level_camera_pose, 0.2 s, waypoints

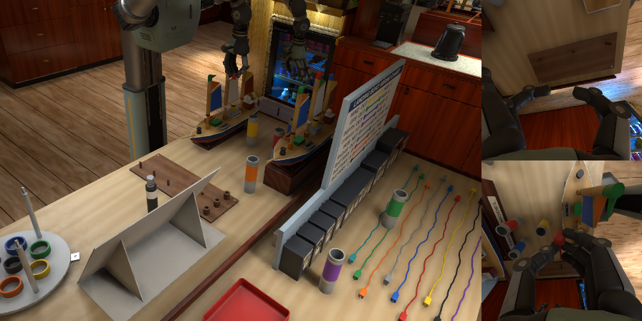R 24 569 1435, -3 100 1, -80 -3 60, 0, tips 0 -12 145, 23 10 147, 0 6 147, -23 5 147. L 303 657 1689, 0 100 0, -56 0 83, 32, tips 0 26 129, 23 -103 129, 0 -24 131, -23 -103 129. Base. Camera 1726, 4 57 82, 100 -7 0
R506642609497600501420497560000t500500500i500500500m500500500r500500500 L576664672500600500444500583032t500500500i500500500m500500500r500500500 B500500500

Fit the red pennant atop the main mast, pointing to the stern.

R504635620497600501420497560000t500506497i500496498m500497499r500498499
